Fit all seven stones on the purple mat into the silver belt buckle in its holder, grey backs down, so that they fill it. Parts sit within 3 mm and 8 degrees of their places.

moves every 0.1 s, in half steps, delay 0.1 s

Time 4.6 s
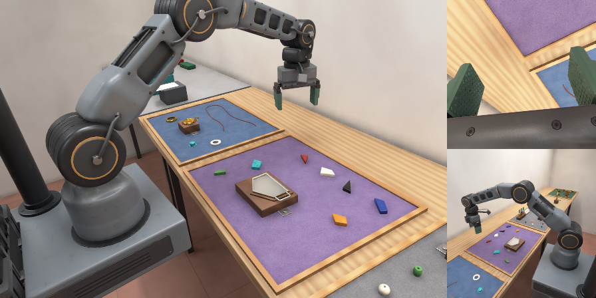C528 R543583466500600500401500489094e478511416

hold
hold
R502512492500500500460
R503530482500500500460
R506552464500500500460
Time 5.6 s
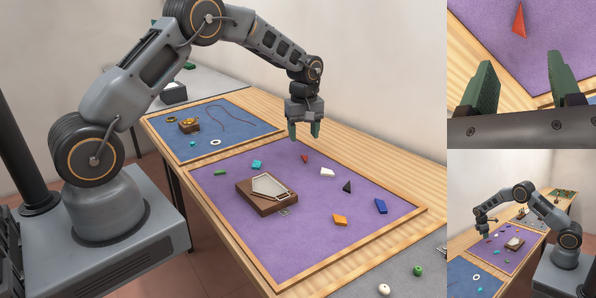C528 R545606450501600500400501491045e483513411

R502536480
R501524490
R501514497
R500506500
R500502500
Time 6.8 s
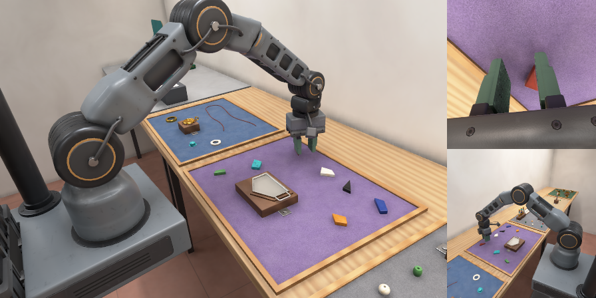C528 R545611453501600500400501491030e484516413

R492504545
R495506531
R498506513
R500504504
hold
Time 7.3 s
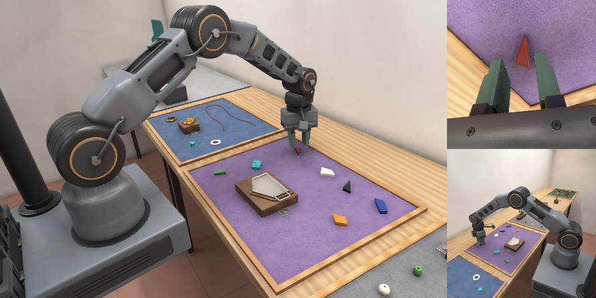C528 R543612460501600500400501491030e484519417

hold
hold
R500506500
R500514500
R500518500
R500516500
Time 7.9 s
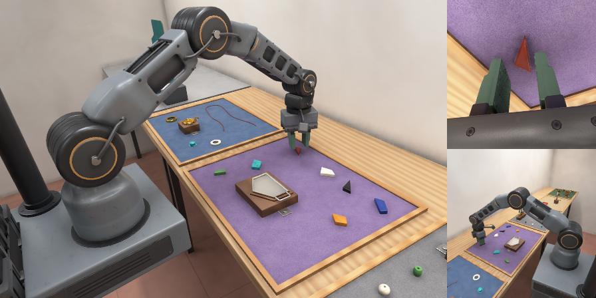C528 R543614460501600500400501491030e484521418

R500510500
R500506500500500500483
hold
hold
hold
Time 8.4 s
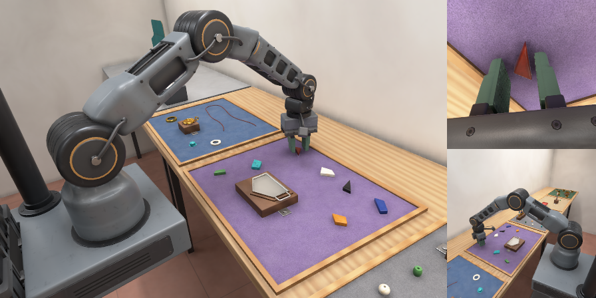C528 R543616460501600500400501491030e485521418

hold
hold
R499498498
R499486498
R497470495500498500496
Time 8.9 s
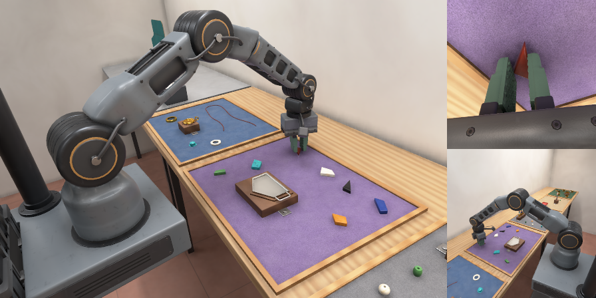C528 R543616460501600500400501491017e484521418

R489452478500488500500
R481440456500478500500
R469444428500466500500
R457460409498456501500
R454476399498448501500
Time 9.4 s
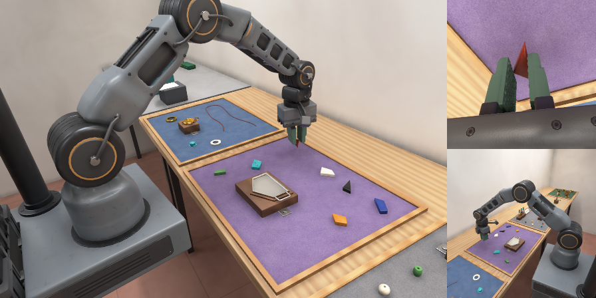C528 R538604449501600501404502472017e477505408

R452486396498446501500
R451494394500448500500
R451498394500448500500
R456504403498452501500
R461510416498458501500
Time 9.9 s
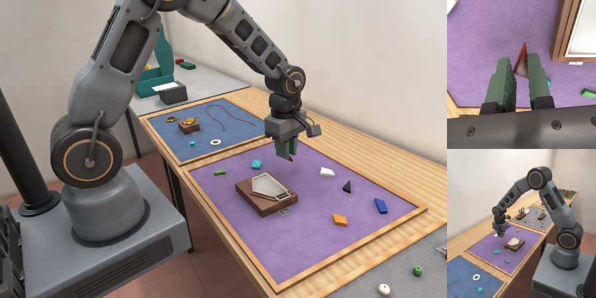C528 R526601421502600501427502431017e468492394

R471514436498468501500
R480514454498476501500
R487514470500484500500
R492514484500492500500
R496510493
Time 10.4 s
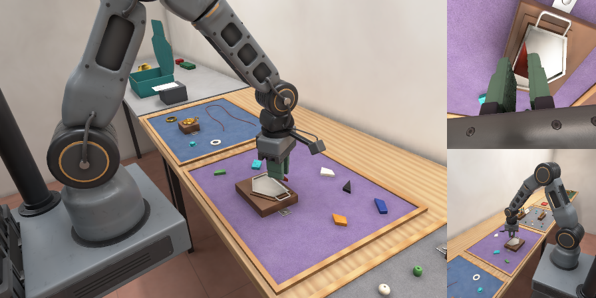C528 R520605408501600500446501416017e467490390

R499506498
hold
hold
hold
R500506500
R498512501
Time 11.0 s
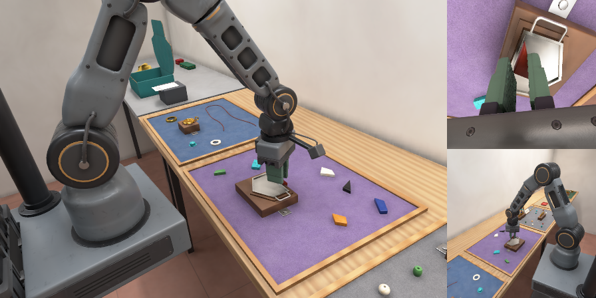C528 R520605408501600500446501416017e468491390

R497514499
R497514499
R500512500
R500510500
R500506500
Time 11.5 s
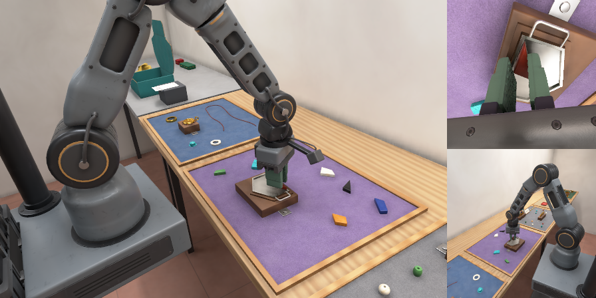C528 R519609408501600500446501416017e470492391

R500504500500498500510
R500502500500500500505
R500500500500500500500
R500500500
hold
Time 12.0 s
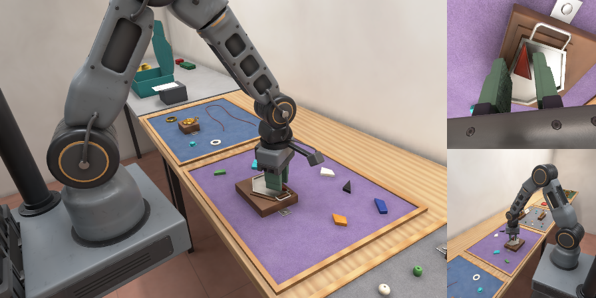C528 R519610408501600500446501416022e470492391

hold
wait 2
R503488501500498500500
R509476499500490500500
R525474499500468500500
R544480499501446502508
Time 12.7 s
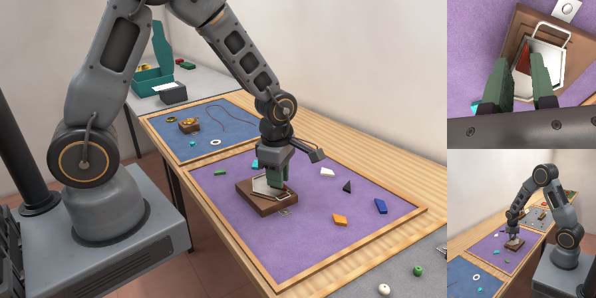C528 R520607408501600500451501413022e469491390

R561488501501426502500
R567494499500414500500
R571500497500410500500
R573504498500408500500
R572506499500408500500
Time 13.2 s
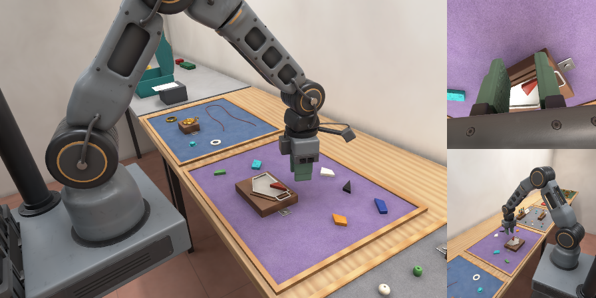C528 R539605407500600500529500404030e478498391

R572508499499408498500
R570512500499412498500
R567516499500416500500
R556518499502428499500
R544518499502442499500
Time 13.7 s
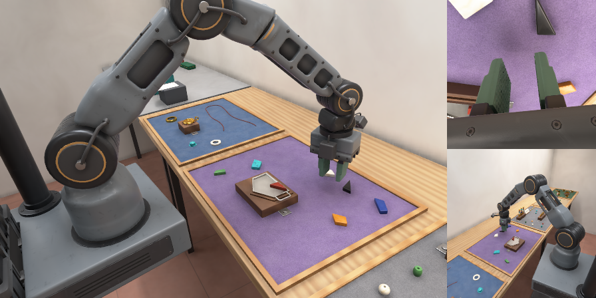C528 R555608407500600499584500446030e489509391

R531520500501460497500
R521522499499476498500
R509516499499488498500
R503510501
hold
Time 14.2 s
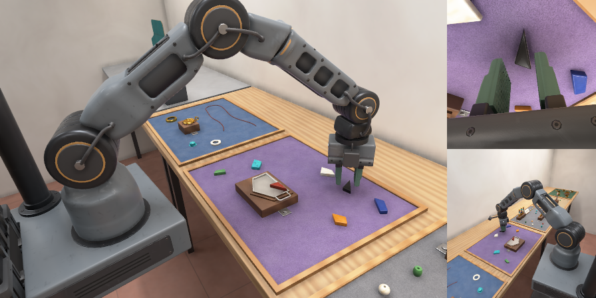C528 R561612407501600499596499471030e493514392

hold
hold
R500506500
R500514500501500502500
R502516499
R501514497
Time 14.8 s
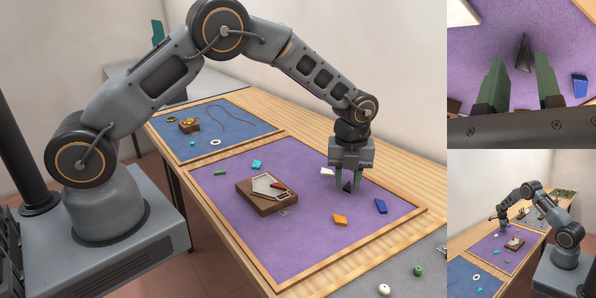C528 R561614407501600500596499471030e494516392

R499510498
R498508501500500500484
hold
hold
hold
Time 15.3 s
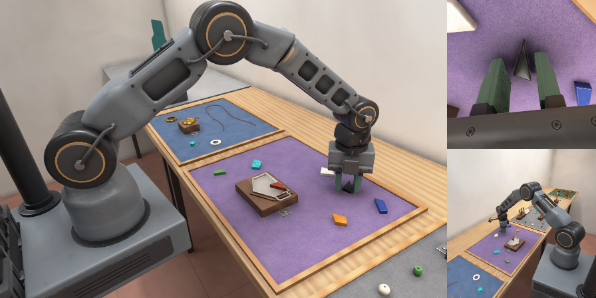C528 R561617407501600500596499471030e494517392

hold
hold
R500496500
R499486498500502500495
R496470500500508500500
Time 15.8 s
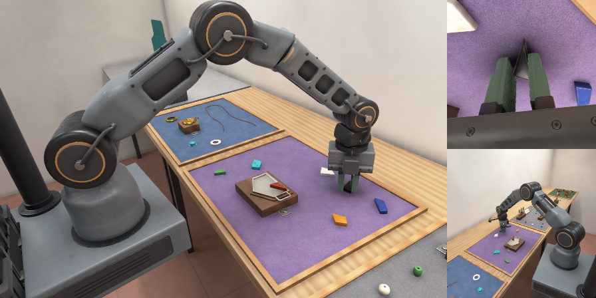C528 R561615407501600500595499470017e494516392

R482456501500526500500
R468448505500548500500
R452454505500572500500
R443464506500590500500
R437476507499598503500
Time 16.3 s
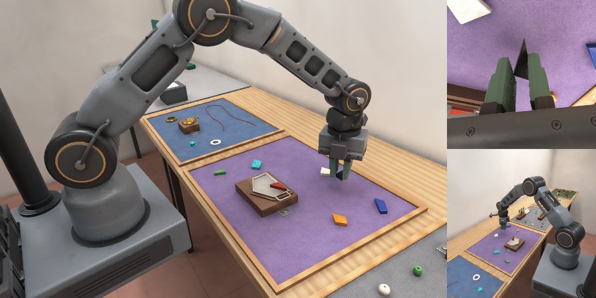C528 R554605408501600500576499435017e485505391

R434482507499600503500
R434490507498602501500
R434492507500602500500
R435494508500602500500
R435496508500602500500
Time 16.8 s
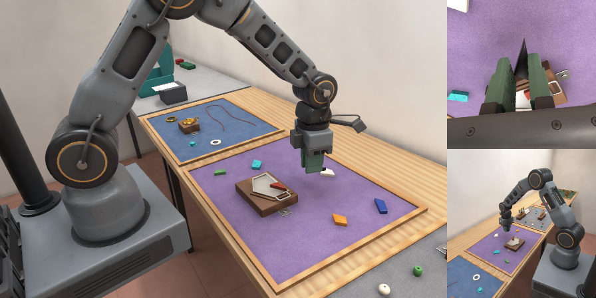C528 R537601410501600500495500400017e474495391

R435500508501602502500
R434502507501602502500
R434502507500604500500
R437504507500600500500
R443506506500590500500
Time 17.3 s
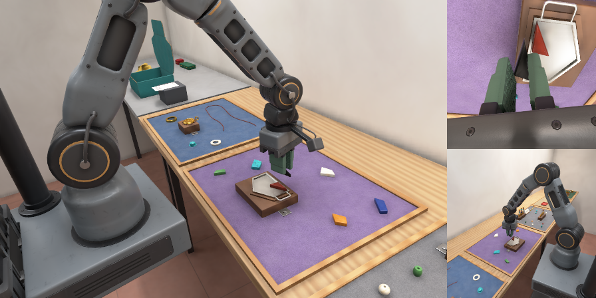C528 R518602412501600501413501451017e464489391

R449508505498580501500
R461510505498564501500
R472512503500548500500
R482512501500530500500
R489512502500516500500
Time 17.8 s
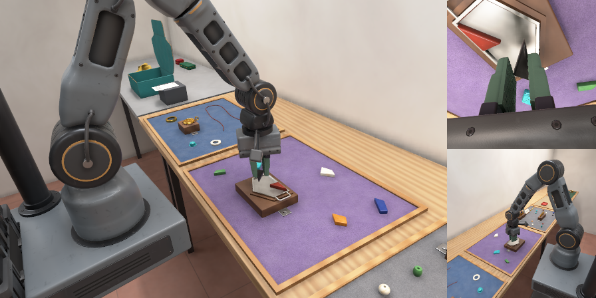C528 R508604413501600500400501502017e461487391

R496510500500508500500
hold
hold
R500500500
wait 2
R500506500
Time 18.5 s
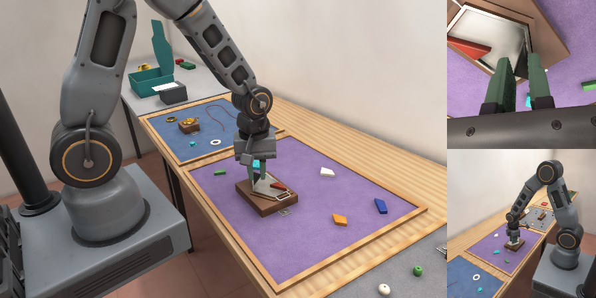C528 R508606413501600500400501505017e461488392

R501510502
R501512502
R501512502
R500512500
R500510500
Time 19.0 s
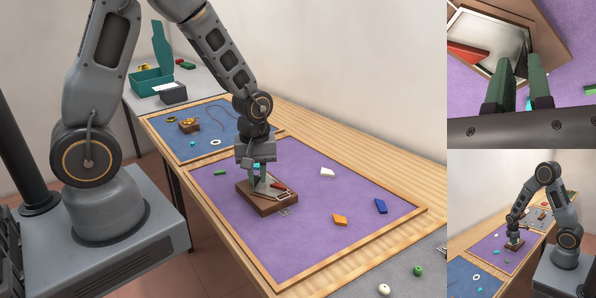C528 R508609413501600500400501505017e464489393

R500506500
R500504500500498500510
R502502499500498500505
hold
R500500500
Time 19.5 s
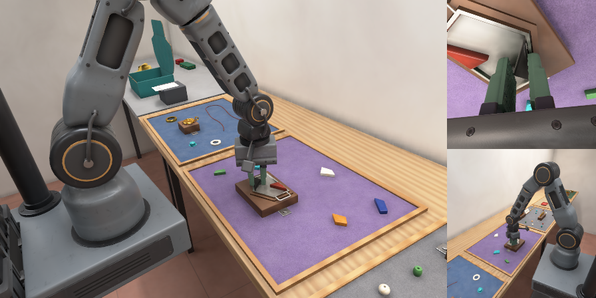C528 R508610413501600500400501504017e464490393

hold
hold
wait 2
R497486502
R490474511502498499500
R468472533502490499500
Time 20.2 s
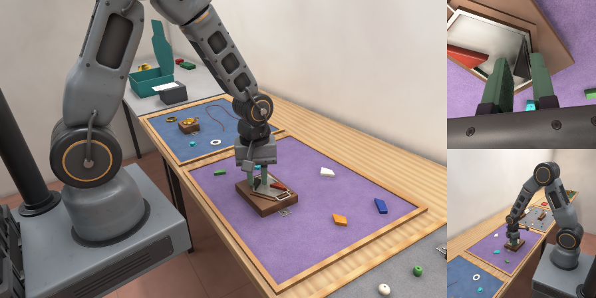C528 R507608414501600500400501504022e462488393

R443482557500482500523
R425496577498476501500
R418508584500474500500
R424520576500478500500
R438524560501482502500
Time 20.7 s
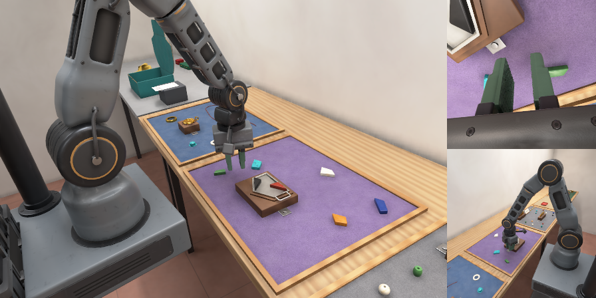C528 R491606431502600500401502486030e453487400

R461528540501488502500
R478528522501492502500
R490522511
R498512504
hold
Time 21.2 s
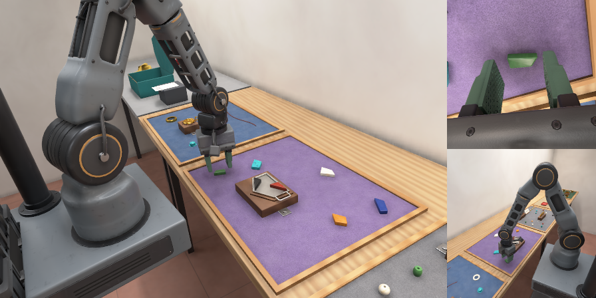C528 R483612439501600500402501478045e454489406

hold
hold
R500506500500502500500
R500512500500504500500
R500516500
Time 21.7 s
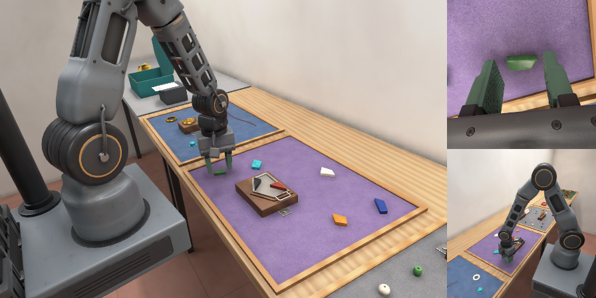C528 R483614439501600501402501480045e455490407

R500514500500502500500
R500510500
R500508500500500500484
hold
hold
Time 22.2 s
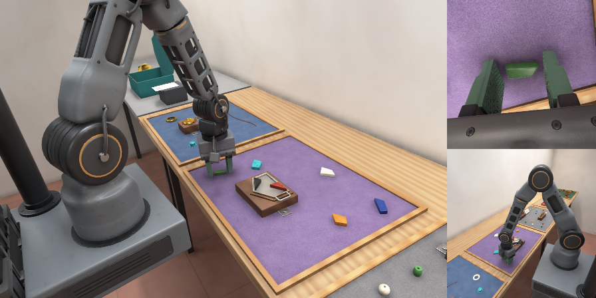C528 R483617439501600501402501481045e457492409

hold
hold
hold
R500496500
R500486500500500500495
R502472496500494500500
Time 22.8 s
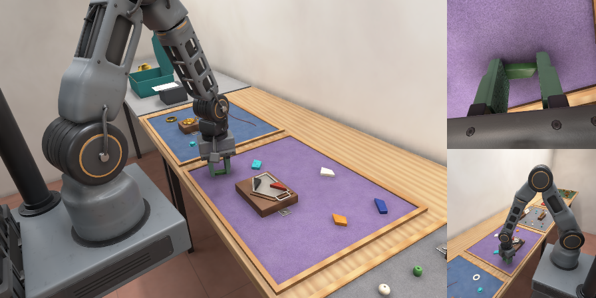C528 R483616439501600501402501481033e456491408

R511456487500476500500
R521446476500456500500
R532452464500432500500
R540464453500414500500
R542478449498406501500
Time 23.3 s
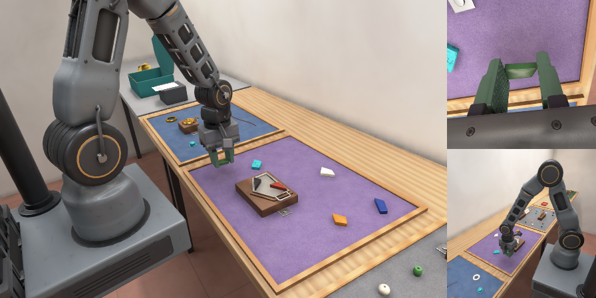C528 R488605433501600501417501445033e452485397

R544486448498404501500
R544490448500402500500
R545492447500402500500
R545496447500402500500
R545500450500402500500
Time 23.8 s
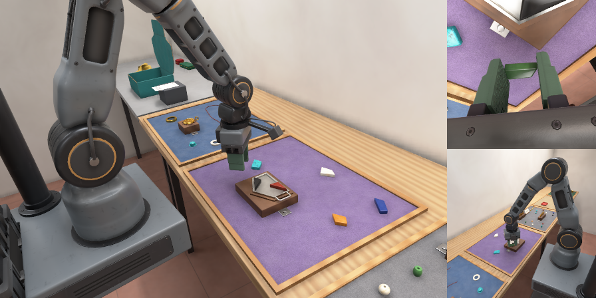C528 R500601419500600500489500401033e455485391

R544502448499402498500
R544502448499404498500
R540506453499412498500
R535510461500424500500
R528510469500440500500
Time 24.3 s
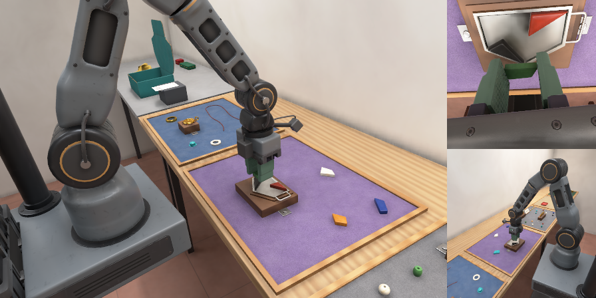C528 R511602406501600500566499425033e461487388

R521512476500456500500
R512512486501470497500
R507512491499482498500
R502508496
R502504499500498500500
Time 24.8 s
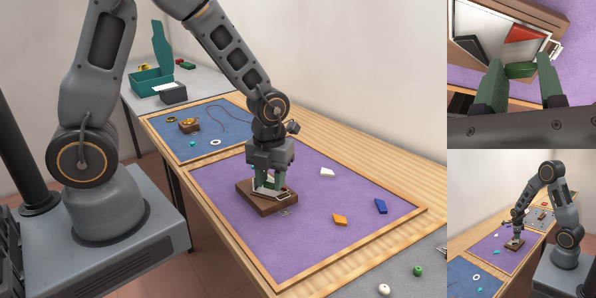C528 R515605401501600500586499449033e465488387

hold
hold
hold
R500506500
R500510500
R500514500
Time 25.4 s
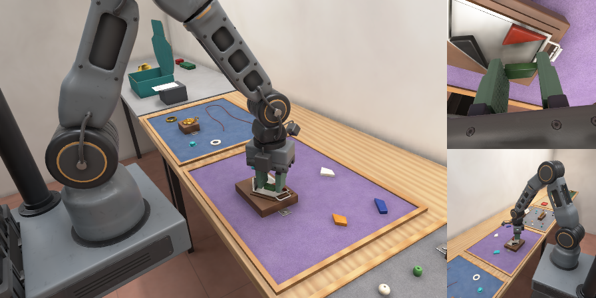C528 R515606401501600500586499450033e466489387

R500514500
R500512500
R500508500
R500506500
R500506500500500500510
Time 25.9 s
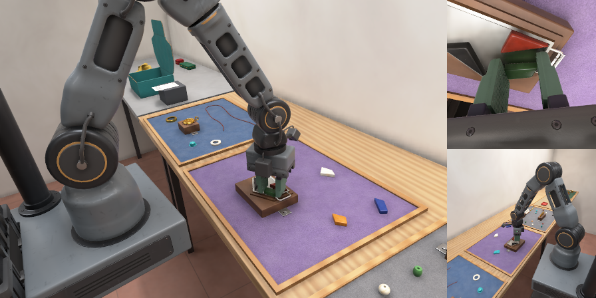C528 R515609401501600500586499450033e468490388

R500502500500500500505
hold
hold
hold
hold
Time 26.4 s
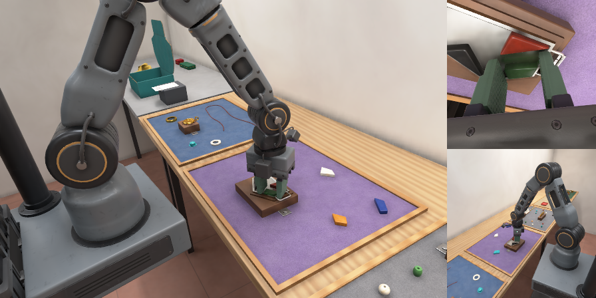C528 R515610401501600500586499450038e468490388

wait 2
R502488499
R507476496500498500500
R529474483500488500500
R555480467500478500500
R579490453500468500500
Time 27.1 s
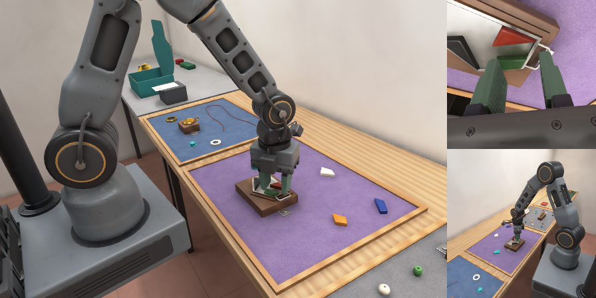C528 R521605397501600500590499457038e468490386

R588500445500464500500
R590510444500462500500
R588514448500464500500
R574520456500470500500
R558524465499476498500
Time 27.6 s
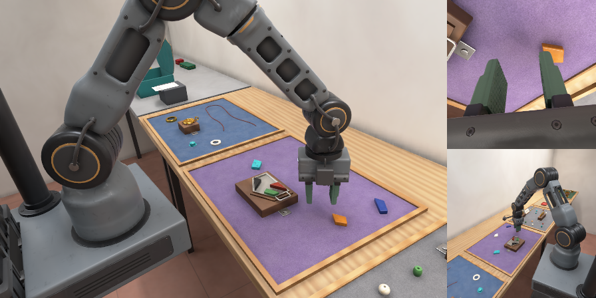C528 R543607384500600500599500487038e481499380

R536526478499484498500
R521524488499492498500
R509516495
R503510498500498500500
hold
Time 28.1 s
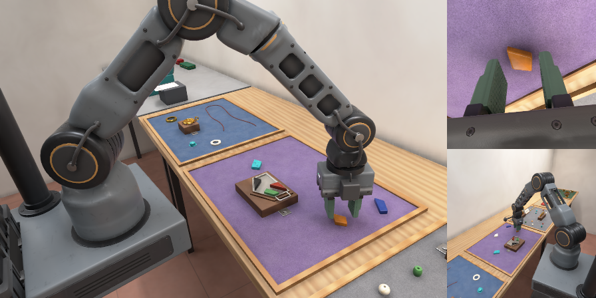C528 R548612380501600500600499495038e486504379

hold
hold
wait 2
R500506500500502500500
R500512500
R500516500499502498500
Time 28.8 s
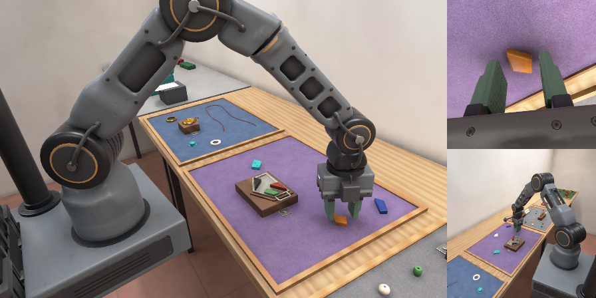C528 R548614380501600500600499494038e487505379

R500514500
R498510501
R500506500500500500483
R500504500
hold
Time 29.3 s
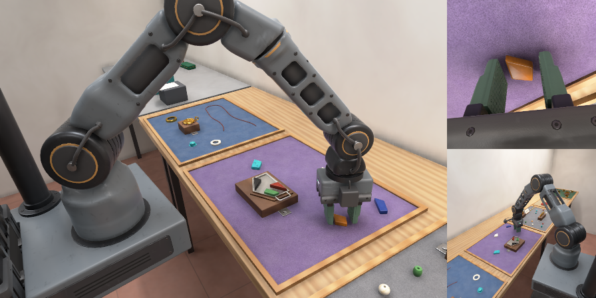C528 R548616381502600499600498494037e488506379

hold
hold
hold
R500498500
R498486501500500500495
R495470503500498500500
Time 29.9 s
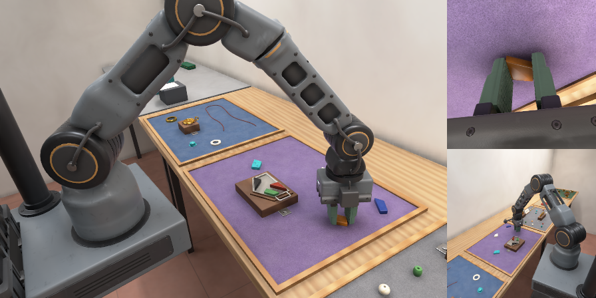C528 R548615381502600499600498494025e488505379

R482450517500490500500
R467438534501480502500
R444444554501468502500
R427460569500456500500
R417480580500452500500
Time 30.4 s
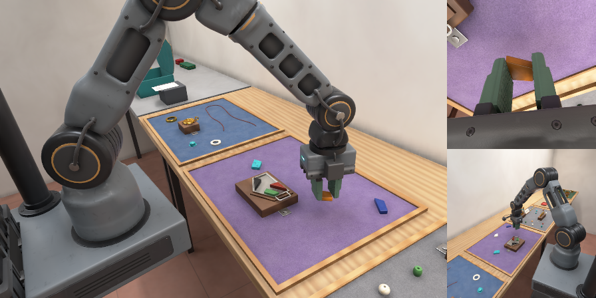C528 R537603391502600500599498516025e475494383

R417492580501452502500
R423500574499454503500
R433506563500460500500
R446510551500468500500
R462514537501478502500
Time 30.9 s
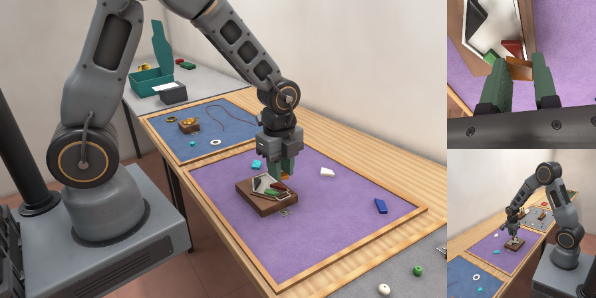C528 R519603409502600499586499552025e465489390

R478514522501486502500
R488514512501492502500
R494510506
hold
R500502500
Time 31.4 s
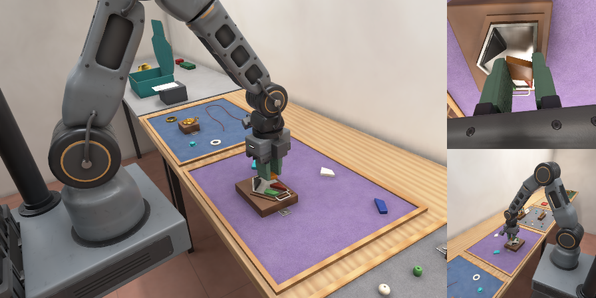C528 R515605413501600500582499558025e465490392

hold
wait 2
R500504500
R502510499499500498500
R502512499
R500510500
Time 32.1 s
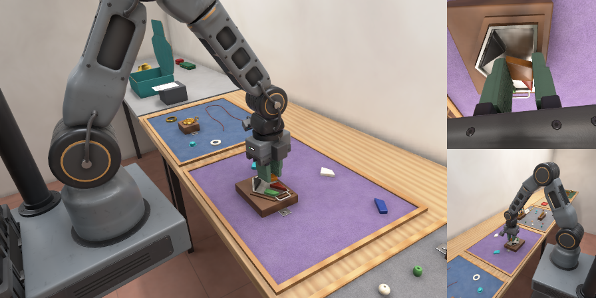C528 R515607412501600500582499558025e466490392

R500508500
R500508500
R500506500
R500504500500498500510
R500502500500498500505
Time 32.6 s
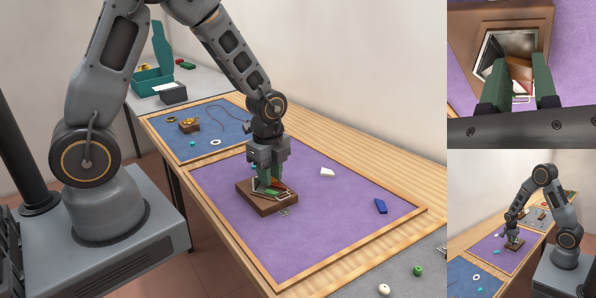C528 R515609412501600500581499558025e468491393

hold
hold
hold
hold
hold
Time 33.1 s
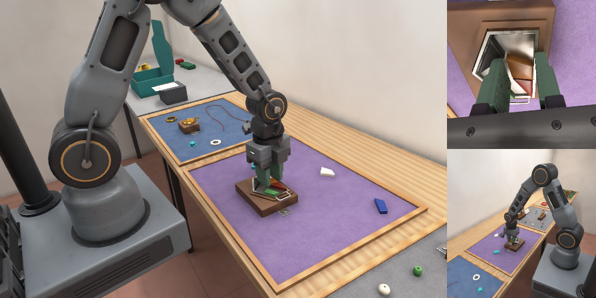C528 R515609412501600500581499558030e468491393

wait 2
R503488501
R509476504
R535472512500494500500
R563478523500490500511
R589490533500486500500
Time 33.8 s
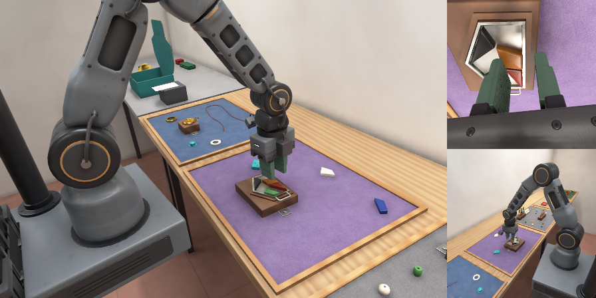C528 R525604416501600500578499562030e468492393

R601502537500482500500
R604512538500482500500
R599518537500484500500
R584522531500486500500
R565526524502488499500
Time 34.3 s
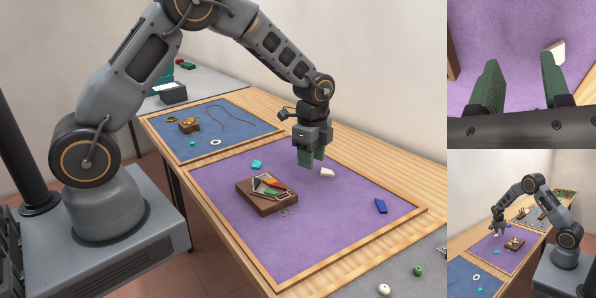C528 R548607424501600499569500572041e484507399

R541528515502492499500
R522526510
R510518506
R503510501
R500504500
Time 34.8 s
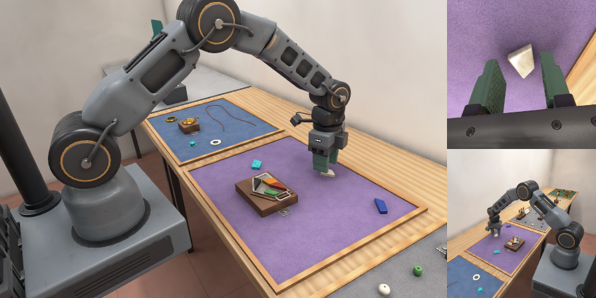C528 R554612427501600500567499575041e489513401

hold
hold
hold
R499506498
R499512498
R500516500
